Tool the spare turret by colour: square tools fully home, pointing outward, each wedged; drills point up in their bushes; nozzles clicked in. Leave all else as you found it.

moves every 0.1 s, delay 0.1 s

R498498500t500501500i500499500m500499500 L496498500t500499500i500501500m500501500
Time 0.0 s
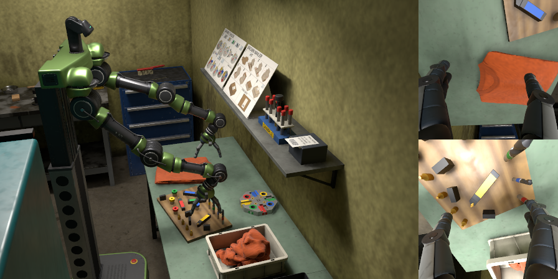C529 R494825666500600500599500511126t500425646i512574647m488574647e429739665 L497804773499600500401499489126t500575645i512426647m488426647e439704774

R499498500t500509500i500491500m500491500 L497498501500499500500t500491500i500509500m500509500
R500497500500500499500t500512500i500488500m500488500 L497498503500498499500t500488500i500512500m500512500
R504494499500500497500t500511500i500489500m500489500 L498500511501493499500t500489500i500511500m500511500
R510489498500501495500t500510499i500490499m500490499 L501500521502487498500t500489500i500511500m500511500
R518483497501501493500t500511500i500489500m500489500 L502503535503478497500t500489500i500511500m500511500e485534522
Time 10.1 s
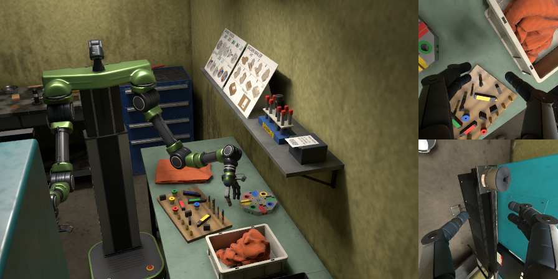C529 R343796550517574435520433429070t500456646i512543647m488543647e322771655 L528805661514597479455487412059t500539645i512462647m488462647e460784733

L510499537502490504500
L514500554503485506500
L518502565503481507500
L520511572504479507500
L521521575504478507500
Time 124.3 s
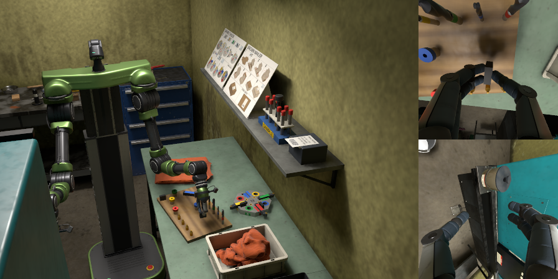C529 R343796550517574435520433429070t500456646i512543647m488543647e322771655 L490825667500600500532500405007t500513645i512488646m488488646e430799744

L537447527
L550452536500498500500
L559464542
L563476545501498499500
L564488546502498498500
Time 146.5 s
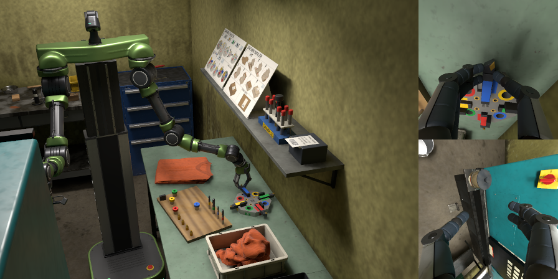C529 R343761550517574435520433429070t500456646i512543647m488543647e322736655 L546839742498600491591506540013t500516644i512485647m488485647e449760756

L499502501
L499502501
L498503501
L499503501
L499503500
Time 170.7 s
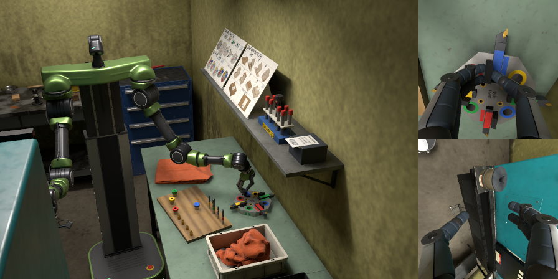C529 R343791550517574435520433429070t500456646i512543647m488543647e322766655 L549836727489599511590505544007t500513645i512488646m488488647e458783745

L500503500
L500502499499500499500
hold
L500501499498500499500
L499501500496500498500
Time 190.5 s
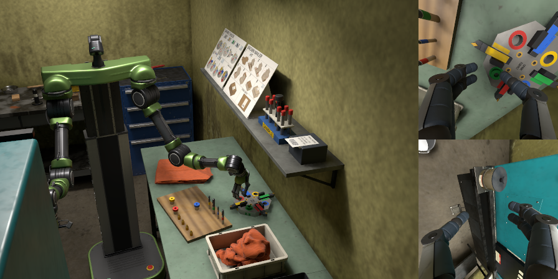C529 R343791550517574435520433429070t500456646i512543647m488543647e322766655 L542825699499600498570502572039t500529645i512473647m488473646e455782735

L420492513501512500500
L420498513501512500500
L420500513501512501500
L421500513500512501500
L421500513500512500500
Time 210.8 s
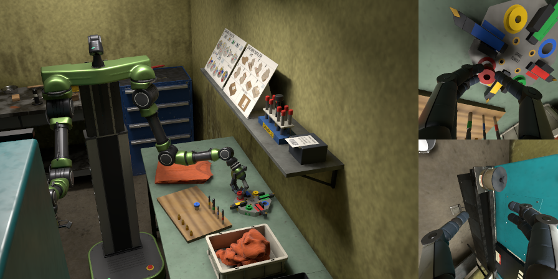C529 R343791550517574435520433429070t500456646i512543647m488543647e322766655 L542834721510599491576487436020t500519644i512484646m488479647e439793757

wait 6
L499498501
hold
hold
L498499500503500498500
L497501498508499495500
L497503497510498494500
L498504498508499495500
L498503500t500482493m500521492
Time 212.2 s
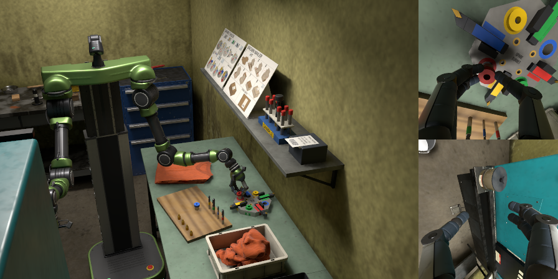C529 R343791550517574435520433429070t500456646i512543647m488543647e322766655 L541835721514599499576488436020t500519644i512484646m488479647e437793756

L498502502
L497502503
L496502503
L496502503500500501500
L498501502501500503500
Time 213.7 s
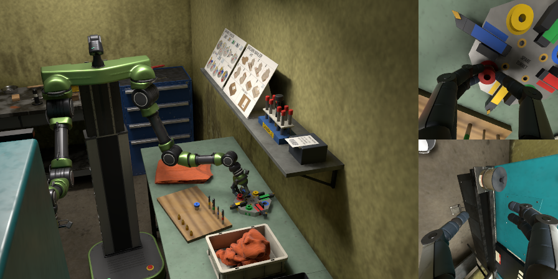C529 R343791550517574435520432429070t500456646i512543647m488543647e322766655 L543839720504599513576505435020t500519644i512485645m488479646e445790752

L500499500500500500500
hold
Li500511496
hold
hold
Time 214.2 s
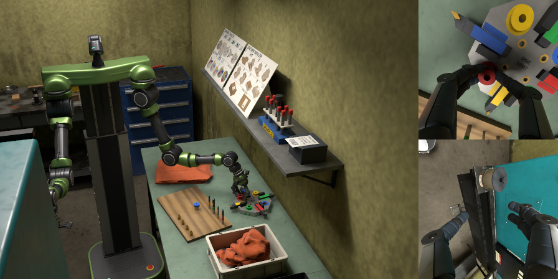C529 R343791550517574435520433429070t500456646i512543647m488543647e322765655 L543839720504599513576506435020t500519644i512485645m488479646e446790752

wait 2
L499501500
L499503500
L499504499
L499506499
L499507499
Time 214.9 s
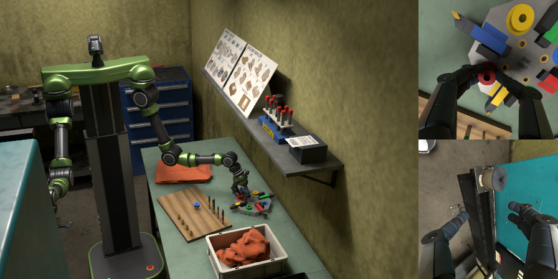C529 R343791550517574435520432429070t500456646i512543647m488543647e322765655 L543840720504599513576505435020t500519644i512485645m488479646e445790752

L500500500500500500500
hold
hold
hold
hold
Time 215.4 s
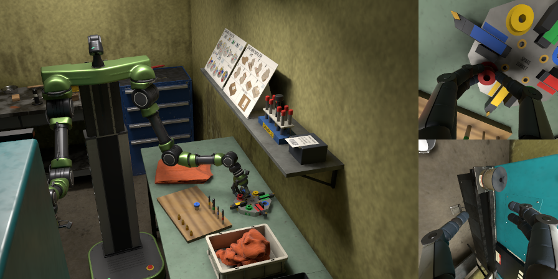C529 R343791550517574435520433429070t500456646i512543647m488543647e322765655 L543840720504599514576506435020t500519644i512485645m488479646e446790752

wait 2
L500501500
L500503500m500522491
L499504500
L499506500
L499505500
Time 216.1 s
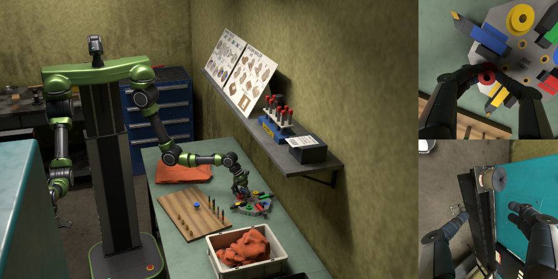C529 R343791550517574435520432429070t500456646i512543647m488543647e322766655 L543840720504599513576505435020t500519644i512485645m488479646e445790752

L499506500
L499504499
hold
hold
hold
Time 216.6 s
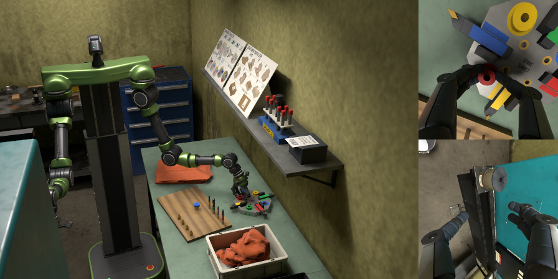C529 R343791550517574435520432429070t500456646i512543647m488543647e322765655 L543842720505599513576505435020t500519644i512485645m488479646e445790752

L500499500
hold
hold
hold
L499499501
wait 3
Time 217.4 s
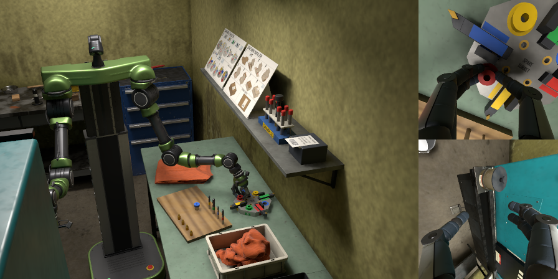C529 R343791550517574435520433429070t500456646i512543647m488543647e322766655 L543842721504599513576505435020t500519644i512485645m488479646e445791752

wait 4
L499500500t500484494i500510497m500520492
L499502499t500493498i500504499m500509497
L499503499t500501500i500499500m500499500
Lt500502500i500499500m500499500
Lt500503500i500498499m500498500
Lt500504500i500497499m500497500
Lt500505500i500497499m500496500
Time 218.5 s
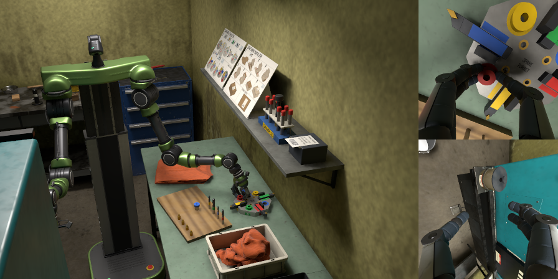C529 R343791550517574435520432429070t500456646i512543647m488543647e322765655 L543842720505599513576505435024t500520644i512482646m488477646e446790752

Lt500505501i500497500
Lt500505501m500496501
Lt500505501m500496501
Lt500508502i500495500m500495501
L498499501t500510502m500494501
L498494501t500510503i500495501m500494502
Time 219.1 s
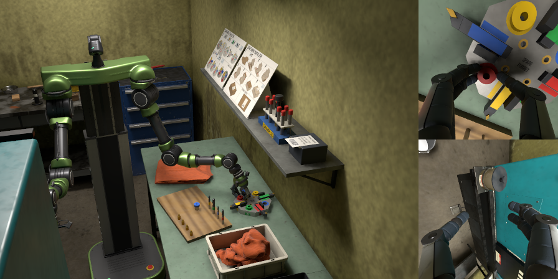C529 R343791550517574435520432429070t500456646i512543647m488543647e322766655 L543842720505599513576505435032t500524644i512477646m488473646e445790752

L494482499500501501500t500510502m500498500
L488468497499502501500t500504501m500503500
L473455492498505501500t500497499
L458449488498508501500t500495499
L443450483497510502500
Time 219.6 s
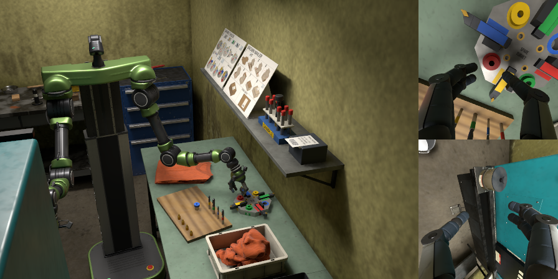C529 R343791550517574435520433429070t500456646i512543647m488543647e322766655 L539832719504599512574505433044t500534646i512473647m488471647e443791752

L434455480497512503500t500497500
L429468478496513504500
L427482478496513504500
L427495478496513503500
L428506479496513503500
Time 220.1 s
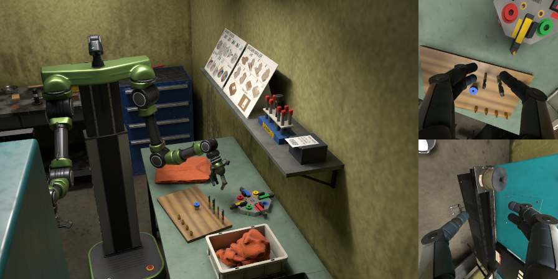C529 R343791550517574435520433429070t500456646i512543647m488543647e322766655 L508815709503600506559503420038t500528645i512473647m488472647e429795755

L434520480496512503500
L443532483496511502500
L459540488497508502500
L473540493498505501500
L487531496
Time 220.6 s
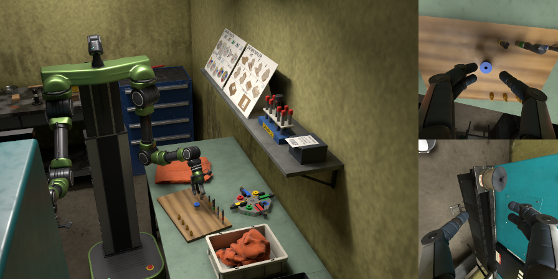C529 R343791550517574435520433429070t500456646i512543647m488543647e322766655 L483826701501600501545500411038t500528645i512473647m488472647e410797765

L495520499
hold
hold
hold
L499500501
hold
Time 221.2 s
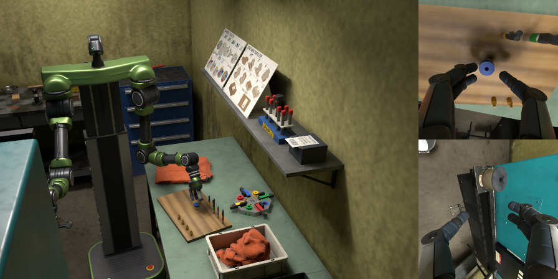C529 R343791550517574435520433429070t500456646i512543647m488543647e322765655 L481833700500600500544500410038t500528645i512473647m488472647e406797768

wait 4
L501500501
hold
hold
hold
L500502501
L501506502500501501500
L501510502
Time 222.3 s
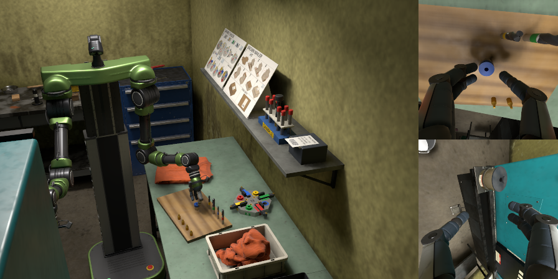C529 R343791550517574435520433429070t500456646i512543647m488543647e322765655 L481834700500600500544500410038t500528645i512473647m488472647e406797768

L501512502
L500511501
L499508501
L499504501
hold
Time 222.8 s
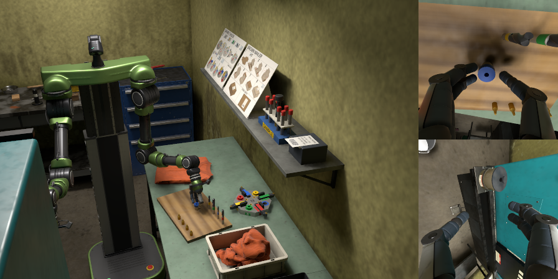C529 R343791550517574435520433429070t500456646i512543647m488543647e322765655 L481838700499600500544500410038t500528645i512473647m488472647e406797768

hold
hold
Lt500495500i500505500m500506500
hold
Lt500495500i500505500
Lt500495500i500505500m500506500
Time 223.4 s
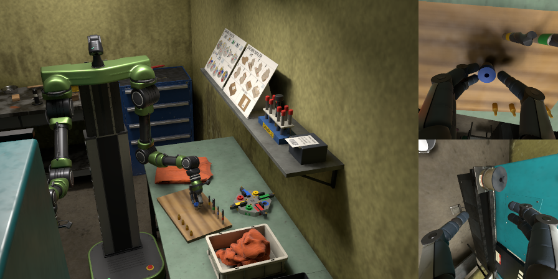C529 R343791550517574435520433429070t500456646i512543647m488543647e322765655 L481839700499600500544500410032t500525645i512476647m488476647e406797768

Lt500495500i500505500m500506500
Lt500495500i500505500m500501500
Lt500496499i500503499m500504499
Lt500488495i500508497m500510496
L500497501t500481492i500514495m500517494
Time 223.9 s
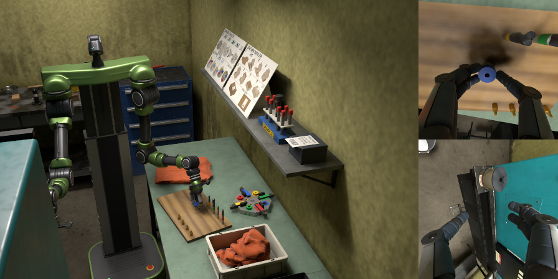C529 R343791550517574435520433429070t500456646i512543647m488543647e322765655 L481839700499600500544500410025t500521646i512480647m488479647e406797768

L500492501t500479491i500516494m500518493
L500480501i500517493m500519493
L502468501i500517494
L507457501500498500500
L516451502500497500500
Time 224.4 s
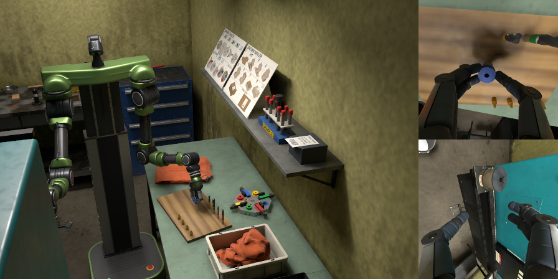C529 R343791550517574435520433429070t500456646i512543647m488543647e322766655 L482831700500600500544500410021t500519645i512481646m488480647e407797767

L532449503500494500500
L548452505500492500500
L562462507500489500500
L571474508500487500500
L574485508500486499500
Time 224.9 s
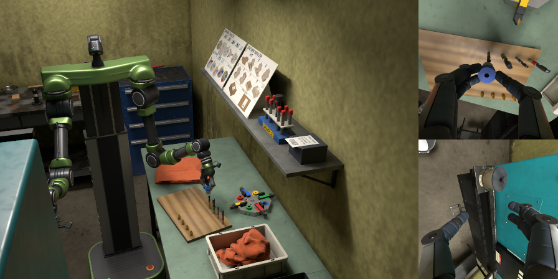C529 R343791550517574435520433429070t500456646i512543647m488543647e322766655 L500812702499600500554500416021t500519645i512481646m488480647e422796757

L575492508500486498500
L575497508499487497500
L575499507498487497500
L574501507497487496500
L574503507497486496500
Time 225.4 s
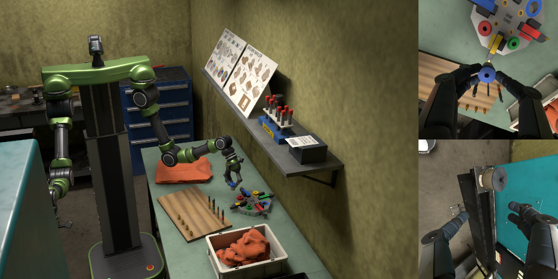C529 R343791550517574435520433429070t500456646i512543647m488543647e322766655 L534810704501600498570498429021t500519645i512481646m488480647e446790749

L574513507497486495500
L573524507497487495500
L566537506497488495500
L556545505497490495500
L539546504497493496500
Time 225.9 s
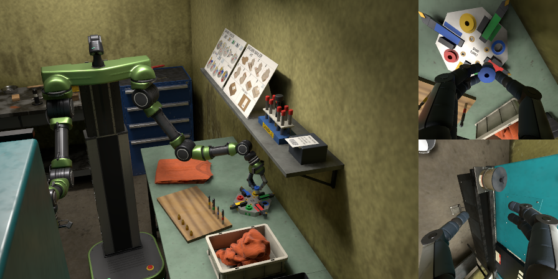C529 R343791550517574435520433429070t500456646i512543647m488543647e322766655 L567819707507600495583491444021t500519645i512481646m488480647e465779746

L523542503498495496500
L509530501
L502518500
L499508500499500498500
L498502500
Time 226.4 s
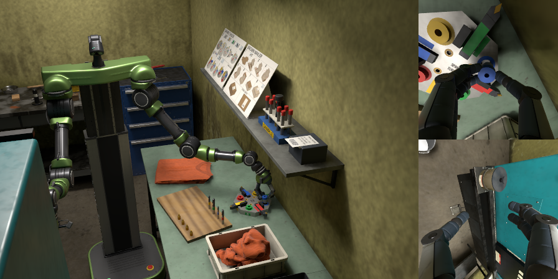C529 R343791550517574435520433429070t500456646i512543647m488543647e322766655 L576834708511599493585487450021t500519645i512481646m488480647e472774746

hold
hold
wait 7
L498497500
hold
hold
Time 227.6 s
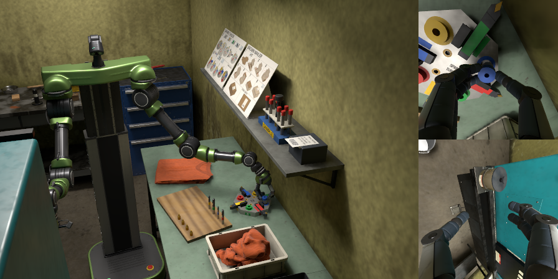C529 R343791550517574435520433429070t500456646i512543647m488543647e322766655 L576834708512599492585486450021t500519645i512481646m488480647e471775746

L498498501
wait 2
L498499501
L498501502500500499500
L498503502
L499504502
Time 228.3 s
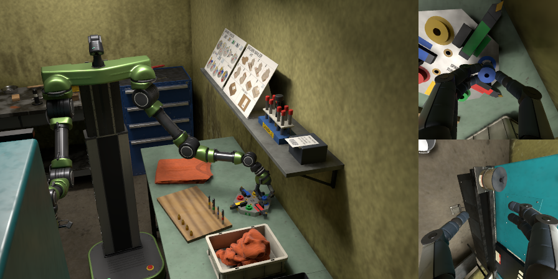C529 R343791550517574435520433429070t500456646i512543647m488543647e322766655 L575835708512599492585486450021t500519645i512481646m488480647e471775746

L499504501
L498502501
L497500502
L495499502
L496499502501500501500
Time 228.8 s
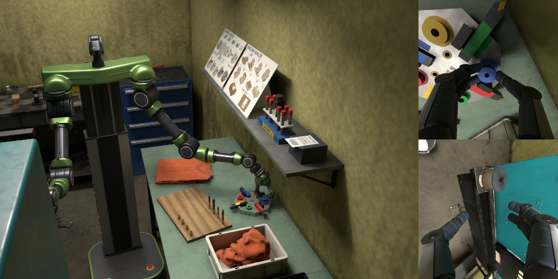C529 R343791550517574435520433429070t500456646i512543647m488543647e322766655 L575837708512599492585485450021t500519645i512481646m488480647e470776746

L497500502502500502500
L499501501503500505500
L500502499504500508500
L501503498505500510500
L502503498506500510500
